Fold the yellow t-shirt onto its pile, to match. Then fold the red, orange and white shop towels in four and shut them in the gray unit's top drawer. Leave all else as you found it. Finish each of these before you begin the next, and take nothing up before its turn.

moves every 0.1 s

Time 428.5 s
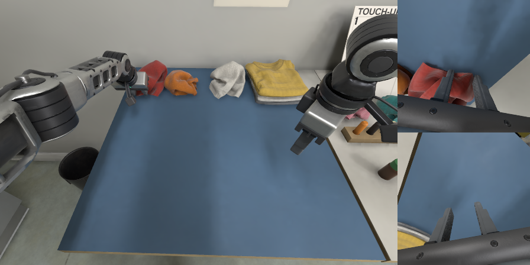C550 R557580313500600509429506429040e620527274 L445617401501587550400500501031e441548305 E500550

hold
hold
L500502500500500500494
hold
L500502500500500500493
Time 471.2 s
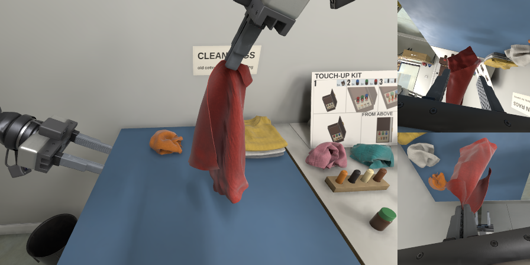C535 R515521334464591522507526404002e592507296 L453568327586550506493500600050e379544256 E495535

hold
hold
hold
hold
hold
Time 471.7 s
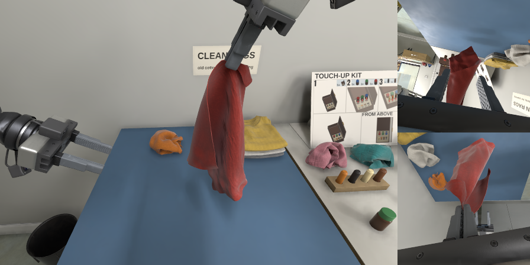C535 R515521334464591522507526404002e592507296 L453568327586550506493500600050e379544256 E495535

hold
hold
hold
hold
hold
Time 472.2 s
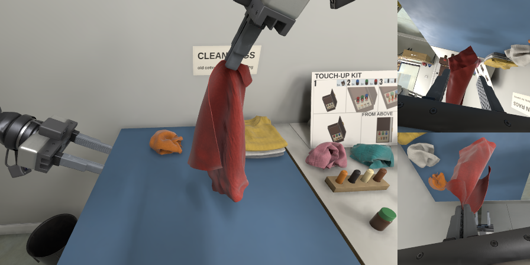C535 R515521334464591522507526404002e592507296 L453568327586550506493500600050e379544256 E495535

hold
hold
hold
hold
R500500501499506501500 L502499500500499499500
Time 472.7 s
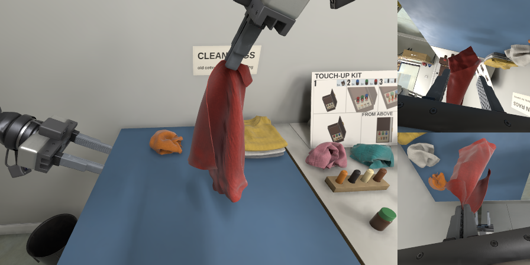C535 R515521334464591522506526404002e592507296 L453568327586550506493500600050e379544256 E495535

R500500501498512501500 L504499500500498498500
R500500502497515502500 L505499500500497498500
R500499502497515502500 L505499500501497498500
R501499502497514502500 L506498501501497498500
R501500501497514502500 L505498501501497498497
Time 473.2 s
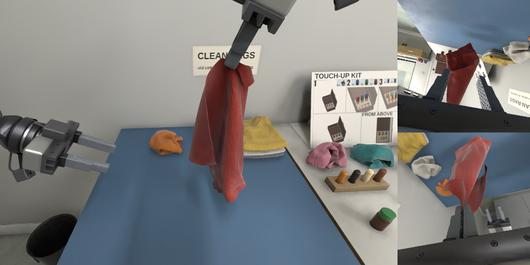C535 R515521335467591526479520404002e591506296 L456568327588547511487499599050e379545255 E495535

R501501502497515502500 L505499500500498498500
R500500502497515501500 L505499500500498497500
R500500502497515501500 L505499500501497497500
R501499501497515502500 L505499501501497498500
R501499501497514502500e499494498 L505499500501497498500
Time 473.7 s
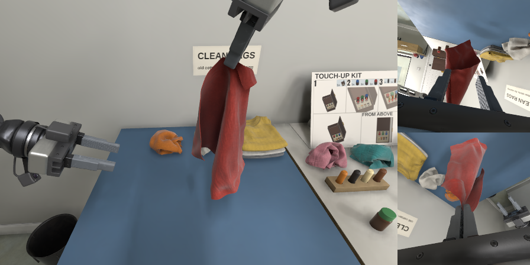C535 R516521336472591529453514413002e590504296 L458567328589543516483499599047e379546254 E495535

R501500502497514502500 L505499500501497498500
R500500502497515502500 L505499500500497498500
R500500502497515501500 L505499501500497498500
R501500501497515501500 L505499501501497498500
R501500501498514502500 L505499500501497498500
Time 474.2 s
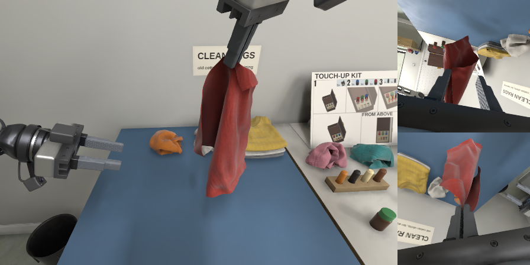C535 R516521337478592531431508428002e589502296 L461566328589539522477498597047e378546252 E495535

R501500501498514502500 L505498500501497498500
R501500502497515502500 L505498500500498498500
R501500502497515502500 L505499501500498498500
R500500501497514502500 L505499501501497497497e499497499
R500500501497514502500 L505499500501497497500e498497497
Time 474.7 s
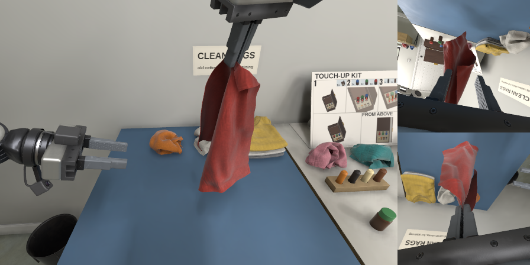C535 R516521337483593532414502448002e587500296 L464566328590535526472498596044e378546251 E495535

R500500501497515502500 L504498500501497498500e499501497
R501500501497515502500 L504499500500497498500e500502498
R501500501497515501500 L505499500500497498500
R501500501497514501500 L505499500501497498500
R500500501497514502500e496494498 L505499500501497498500
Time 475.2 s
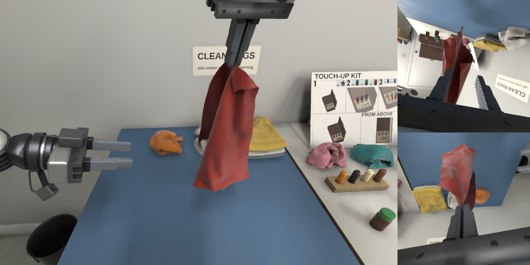C535 R517521338489595530404497473002e584499296 L466565328590531532467498594044e378546250 E495535

R501500501497515502500 L505499500501497498500
R501500501497515502500 L505499500500497498500
R500500501497514502500 L505499501500498498500
R500500501497514502500 L505498501501498498497
R501500501497515501500 L505498500501497497500
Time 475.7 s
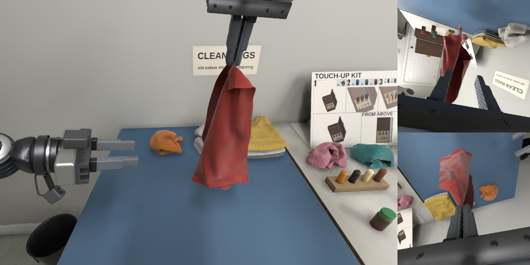C535 R517521339493596527400493500002e582496296 L469564328589527536463499593041e378547250 E495535

R501500501497515502500 L504499500501497497500
R500500500497515502500 L504499500501497498500
R500500500497515502500 L505498501501497498500
R501500501497514501500 L505498501500497498500
R501500501497514501500 L505499500500497498500
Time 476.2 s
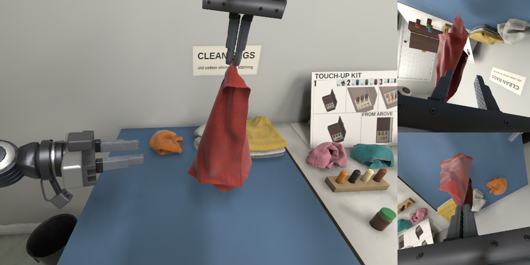C535 R517521339497597523404491528002e579495296 L472564328588523542457500590041e378548250 E495535

R500500501497515502500 L505499500501497498500
R500500500498514502500 L504499500501498498500
R500500500499509501500
hold
hold
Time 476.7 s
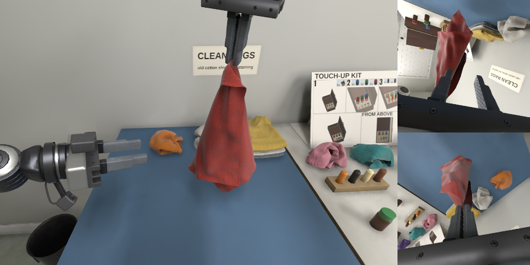C535 R517521339499598521410490543002e577495297 L473563328587521544455500589041e378548250 E495535

hold
hold
hold
hold
hold
